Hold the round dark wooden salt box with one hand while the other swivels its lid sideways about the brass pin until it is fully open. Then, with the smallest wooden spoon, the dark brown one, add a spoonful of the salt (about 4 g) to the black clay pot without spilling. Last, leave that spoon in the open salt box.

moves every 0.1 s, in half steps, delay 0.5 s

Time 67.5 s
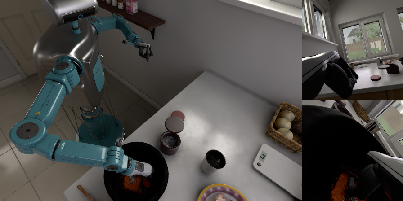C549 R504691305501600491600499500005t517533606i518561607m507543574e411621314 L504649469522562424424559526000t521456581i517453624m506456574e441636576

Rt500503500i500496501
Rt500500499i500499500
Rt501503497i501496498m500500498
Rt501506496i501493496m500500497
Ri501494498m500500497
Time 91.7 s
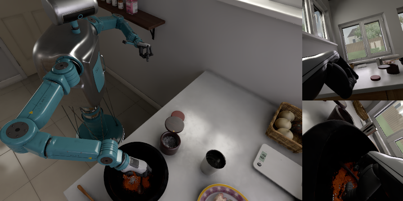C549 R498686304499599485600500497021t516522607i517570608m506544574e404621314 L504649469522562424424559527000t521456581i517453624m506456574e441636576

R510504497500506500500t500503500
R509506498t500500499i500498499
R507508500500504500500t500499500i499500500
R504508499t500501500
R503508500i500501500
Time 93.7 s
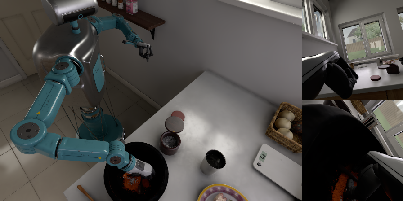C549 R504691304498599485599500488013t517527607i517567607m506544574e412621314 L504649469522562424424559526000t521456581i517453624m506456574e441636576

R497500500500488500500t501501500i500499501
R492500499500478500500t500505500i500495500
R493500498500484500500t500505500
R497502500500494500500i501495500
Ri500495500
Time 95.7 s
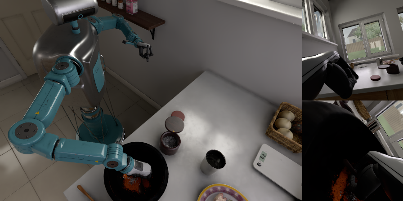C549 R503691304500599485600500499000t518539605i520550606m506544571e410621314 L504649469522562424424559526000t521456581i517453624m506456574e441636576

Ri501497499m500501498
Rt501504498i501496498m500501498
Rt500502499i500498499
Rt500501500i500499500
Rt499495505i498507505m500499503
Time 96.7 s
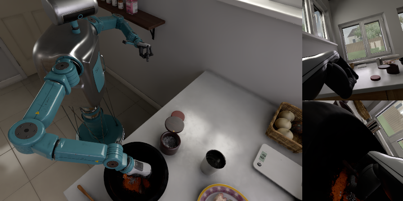C549 R503691304500599485600500499000t517539606i520550607m506545564e410621314 L504649469522562424424559526000t521456581i517453624m506456574e441636576

Rt500475502i498529501
Rt502479500i499528500
Rt502486499i499526499
Rt503491499i499526499
Rt500500499i500527499
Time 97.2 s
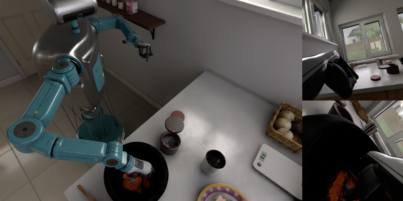C549 R503688304501599484600499499028t515516618i516574619m506543572e410621314 L504649469522562424424560526000t521456581i517453624m506456574e441636576

R501528494t496504499
R501528494t497509500i501527498
R499528496t499510501
Rt501509501
R500528497t500507501
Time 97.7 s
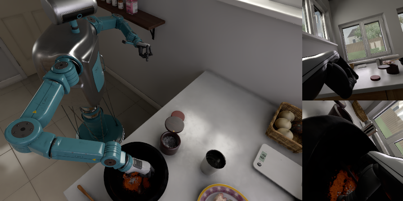C549 R502687304503599484600497499056t517493619i515583620m506544574e409621314 L503649469522561424424560526000t521456581i517453624m506456574e441636576

R500528497t501506501
R500528497t501505500i501515498
R500526497t502504501i502510499
R498526497t500504500i502505500
R498524497t502503500i502501501
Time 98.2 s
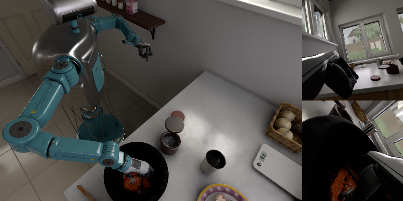C549 R501687304503599484600497499050t514503619i515593620m506544574e407621314 L503649469522561424424560526000t521456581i517453624m506456574e441636576

R496524498t500502500i502498501
R495520496t499502499i502494501
R493516498t499502499i502491502
R490512497t498502499i502488502
R489506498t500501500i503485502
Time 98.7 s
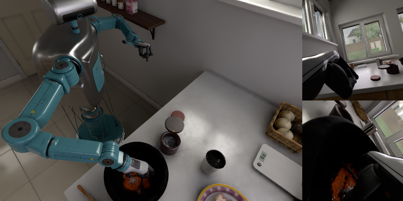C549 R500687304502599484600498499050t515507620i514602620m506544574e407621314 L504649469522562424424560526000t521456581i517453624m506456574e441636576

R489502498t500498501i502484502
R493498500t501497501i501488500e497506500
R496494501t503497501i500495500
R496492501t498499500i499500499
Rt498499500i499503500
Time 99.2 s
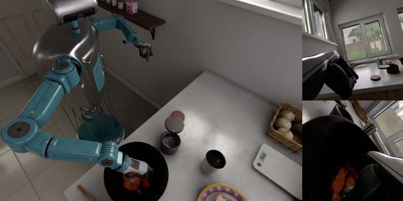C549 R499687304502599484600498499046t514510619i515598621m506544574e405621314 L504649469522562424424559526000t521456581i517453624m506456574e441636576

Rt500500499i499503500
Rt502500500
hold
hold
hold
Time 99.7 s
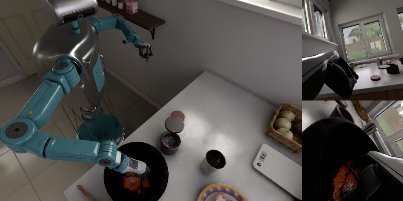C549 R497686304500599485600500499042t514507620i516584621m506544574e404622315 L504649469522562424424559527000t521456581i517453624m506456574e441636576

hold
hold
hold
R503498500t500502497i500498496
R506498501500502500500t500507489i500492487
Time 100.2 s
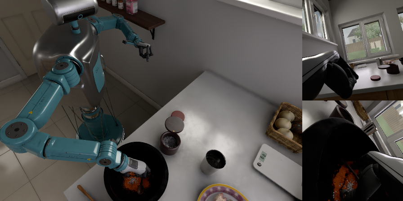C549 R497686304500599485600500499044t515506620i515587621m506544574e404621315 L504649469522562424424559526000t521456581i517453624m506456574e441636576

R509498498500504500500t501512487i501489487
R510498500500504500500t501511490i501490492
R510498500500506500500t501510495i501490497
R511500502t501505498i501494499
R513502500500504500500i501495500
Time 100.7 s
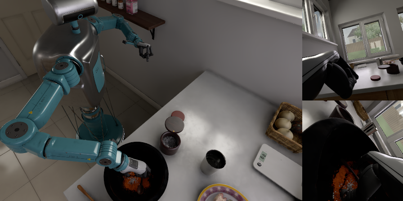C549 R498686304500599485600500499041t516508619i515585619m506544574e404621315 L504649469522562424424559526000t521456581i517453624m506456574e441636576

R512504499500506500500i500497500
R509508498t500501500
R508510501500504500500t500503500
R508510501t500504500
R506510501500502500500t500501500i501498500
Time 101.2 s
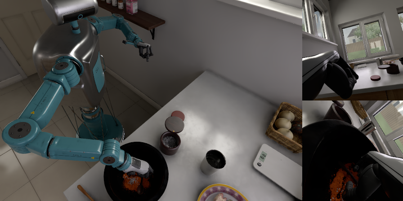C549 R500685304499599485600500495019t517522606i517569607m506544574e406621314 L504649469522562424424559526000t521456581i517453624m506456574e441636576

R503512500500502500500t500501500i500499500
R502510499i500498500
R502508499t500502500i499501500
R500508500t500501500i500501500
R500506500
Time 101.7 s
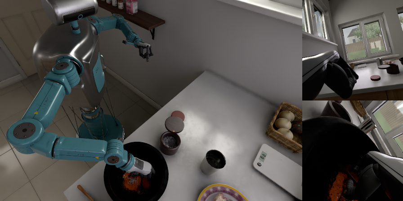C549 R503688304499599485600500491015t517526606i517567608m506544574e409621314 L504649469522562424424559526000t521456581i517453624m506456574e441636576

R500504500
hold
hold
hold
hold
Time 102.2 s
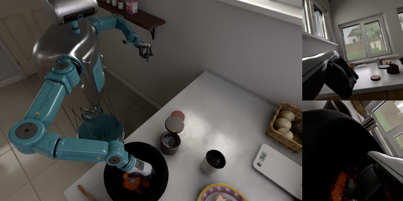C549 R503690304498599485600500490013t517527606i517567608m506544574e411621314 L504649469522562424424559526000t521456581i517453624m506456574e441636576

hold
hold
hold
hold
Rt501505500i501495500
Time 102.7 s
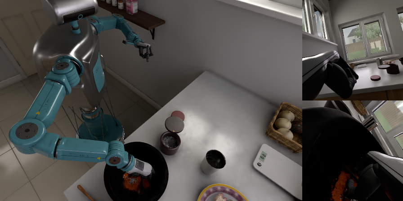C549 R503690304498599485600500490013t517527606i517567608m506544574e411621314 L504649469522562424424559526000t521456581i517453624m506456574e441636576

hold
Ri500495500
Rt500502500i500495500
Ri500495500
Rt500502500i501495500
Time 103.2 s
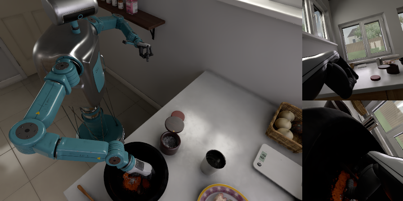C549 R503690304498599485600500490013t517527606i517567608m506544574e411621314 L504649469522562424424559526000t521456581i517453624m506456574e441636576

Rt500503500i501495500
Rt500503500i501495500
Ri500497500
Rt500501499i500499499
Rt501504497i501495497m500500497
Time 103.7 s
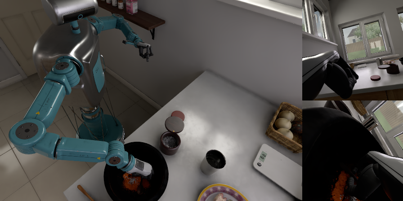C549 R503690304498599485600500490003t518533606i518558608m507544574e411621314 L504649469522562424424559526000t521456581i517453624m506456574e441636576

Rt501506497i501494497
Rm500500497
Rm500500497
Rm500500497
Rm500500497
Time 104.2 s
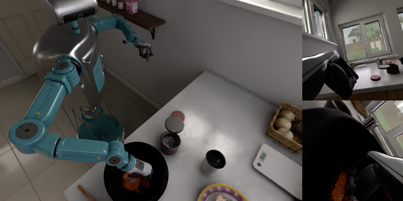C549 R503690304498599485600500490000t517534607i519555608m507544574e411621314 L504649469522562424424559526000t521456581i517453624m506456574e441636576

hold
Rm500500497
hold
hold
Rm500500497
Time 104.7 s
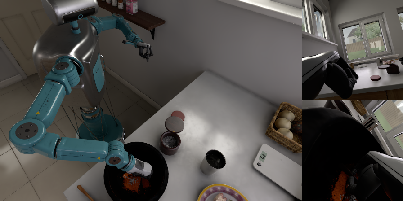C549 R503690304498599485600500490000t518535606i519553607m507544569e411621314 L504649469522562424424559526000t521456581i517453624m506456574e441636576

hold
hold
R500496500m500501499
R500490500
R500486500
R500482500
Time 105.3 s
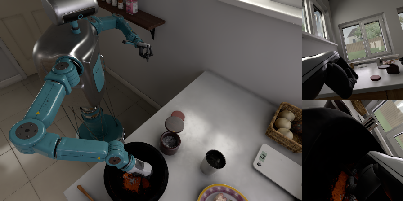C549 R503690304498599485600500490000t518535606i519553607m507544565e411621314 L504649469522562424424559526000t521456581i517453624m506456574e441636576

R500478500
R500472500
R501466502
R500460500
R500456500
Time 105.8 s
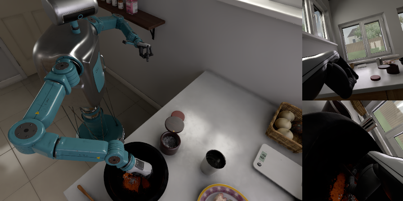C549 R503689304498599485599500490000t518535606i519553607m507545563e410621314 L504649469522562424424559526000t521456581i517453624m506456574e441636576

R500450500
R500444500
R500442500
R500444500e503504498
R500452500e504506499
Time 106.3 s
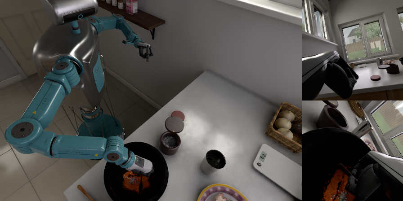C549 R503681304499599485600500490000t518536606i519552607m507545563e409621314 L504649469522562424424559526000t521456581i517453624m506456574e441636576

R500460500
R500472500
R500480500
R502488499
hold
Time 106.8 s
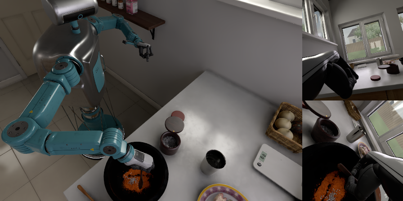C549 R503666304499599485600500490000t518536606i519552607m507545563e408621314 L504649469522562424424559526000t521456581i517453624m506456574e441636576

hold
R500500500
hold
R505500504500502500500
R516498511500506497500
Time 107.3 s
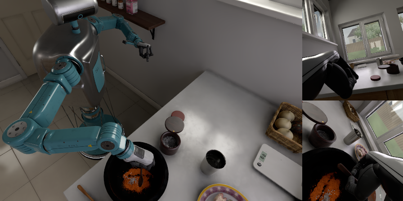C549 R503659304498599485600500490000t518536606i519552607m507545563e408621314 L504649469522562424424559526000t521456581i517453624m506456574e441636576

R533496520501514494500
R554494532503522490500
R571494544503530488500
R581494552505536484500
R581496554507540480500
R575498554509544478500
R567500550509544478500
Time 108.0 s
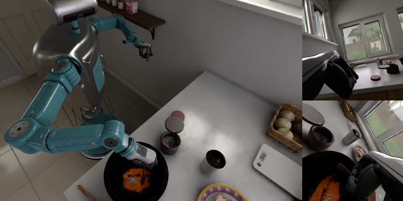C549 R507659306500599485599498485000t518536606i519552607m507545563e411620314 L504649469522562424424559526000t521456581i517453624m506456574e441636576

R559502546509544476500
R549504538511546474500
R540504533512546476500e558496521
R532504529512544476500
R526502525512544476500
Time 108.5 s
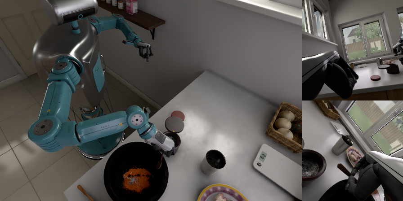C549 R526658320510599489588486454000t518536606i519552607m507545563e430618316 L504649469522562424424559526000t521456581i517453624m506456574e441636576

R521504522513544478500
R519504518516544478500
R514504515516544478500
R511502512514544479500
R510502510514544479500
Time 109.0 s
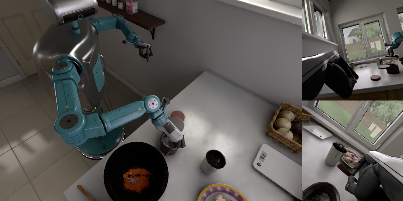C549 R540658330527596491558477422000t518536606i519552607m507545563e446617321 L504649469522562424424559526000t521456581i517453624m506456574e441636576

R507500510516544478500e532500523
R505502506517544480500
R504502505517544480500
R501504504517542480500
R501502504516542481500
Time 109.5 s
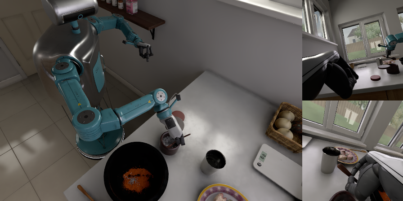C549 R544659334542590490518481403000t518536606i519552607m507545563e456619327 L504649469522562424424559526000t521456581i517453624m506456574e441636576

R500506503514538482500
R504516505510528483500
R501530504505518486500
R496540505501508492500
R494544502499502496500
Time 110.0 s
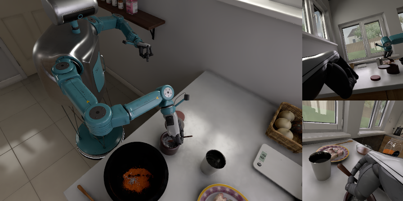C549 R546659336554583484476497403000t518536606i519552607m507545563e464621333 L504649469522562424424559526000t521456581i517453624m506456574e441636576

R494542502e496510498
R492538503501498502500
R494530505503498508500
R492524503504500509500
R495516504504500509500
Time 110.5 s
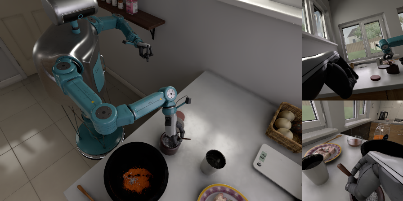C549 R546664337560577478455509411000t518536606i519552607m507545563e467625336 L504649469522562424424559527000t521456581i517453624m506456574e441636576

R497508502503500508500
hold
hold
hold
hold
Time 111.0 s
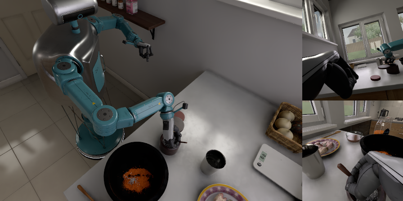C549 R545674337558579479455509411000t518536606i519552607m507545563e466627336 L504649469522562424424559526000t521456581i517453624m506456574e441636576

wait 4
Rt500505498
Rt500502499i500498499
Rt500499500i500501500
hold
Rt500498500i500502500
Rt500496500i499507500m500499502
Rt499491500i498512500m500499506
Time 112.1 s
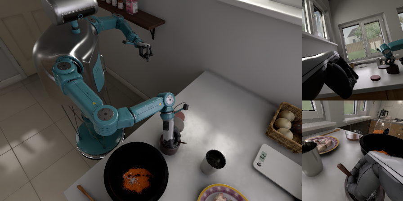C549 R544675338555581480455509411000t518536606i519553607m507545563e467628336 L504649469522562424424559526000t521456581i517453624m506456574e441636576

Ri498511500m500500507
Rt500496500i499507500m500500506
Rm499500506
hold
Rm500500503
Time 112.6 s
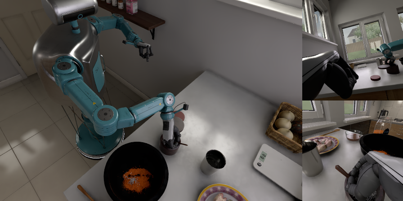C549 R544675338555581480455509411001t518534606i519555607m507544563e467628336 L504649469522562424424559526000t521456581i517453624m506456574e441636576

hold
hold
hold
hold
hold
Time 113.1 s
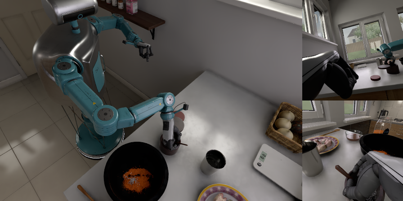C549 R544675338555581480455509411013t518527606i517567607m506544573e467628336 L504649469522562424424559526000t521456581i517453624m506456574e441636576

R497494500
R494484502
R490466503502498499500
R487450502
R489440498500496500500
R495436494502492499500
R500436490502490499500e488470487
R502434486502492499500e490468490
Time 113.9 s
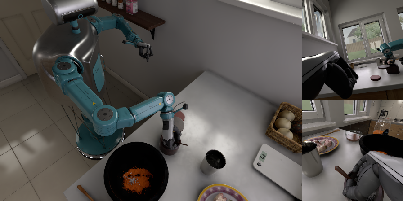C549 R543673338555581480455509411013t518527606i517567607m506544574e466627336 L504649469522562424424559526000t521456581i517453624m506456574e441636576

R502442489502494499500
R501454492502494499500
R501472494
hold
hold
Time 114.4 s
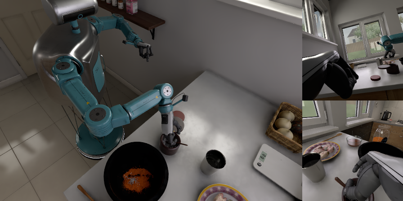C549 R542658337557581484460511409013t518527606i517567607m506544574e463621332 L504649469522562424424559526000t521456581i517453624m506456574e441636576

hold
hold
hold
hold
hold
